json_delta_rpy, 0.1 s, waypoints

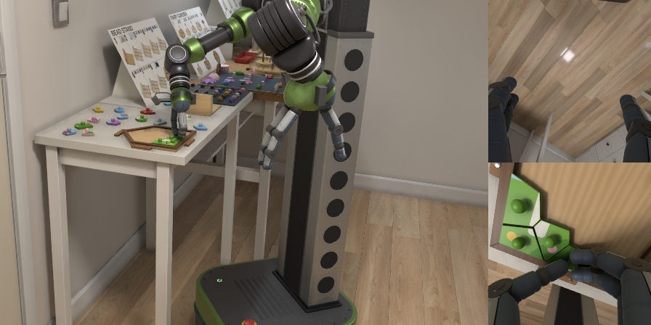R 321 -92 16, 0 4 -100, -12 -99 -4, 2, tips 0 -10 129, 12 9 130, -12 8 130. L 341 703 241, 0 0 -100, -100 0 0, 126, tips 0 75 145, 12 -74 147, -12 -74 147. Base. Camera 831 1563 589, -38 -86 -35, -92 38 6

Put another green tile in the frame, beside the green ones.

{"right": {"position": {"x": 0.1, "y": -0.1, "z": -0.2}, "rotation": {"roll": 0.8, "pitch": 0.1, "yaw": 0.1}, "grip": 0.07, "thumb": {"thumb_x": 0.0, "thumb_y": -3.8, "thumb_z": -0.4}, "index": {"index_x": 0.0, "index_y": 4.2, "index_z": -0.5}, "middle": {"middle_x": 0.0, "middle_y": 3.9, "middle_z": -0.2}}, "left": {"position": {"x": 0.1, "y": 0.0, "z": -0.3}, "rotation": {"roll": 0.1, "pitch": -0.1, "yaw": 0.0}}, "base": {"forward": 0.7, "left": 0.1, "turn_left": 0.0}}
